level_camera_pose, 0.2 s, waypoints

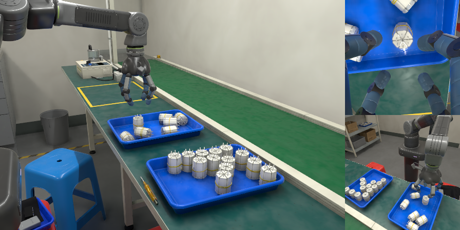R -123 304 988, 0 100 0, -88 0 48, 70, tips 0 -43 147, 35 0 147, 0 42 147, -35 0 147. Camera 427, 0 35 94, 100 0 0
R469576497500600500412500548070t500500500i500500500m500500500r500500500

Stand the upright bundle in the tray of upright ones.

R469580497500600500412500548063t500504500m500496500
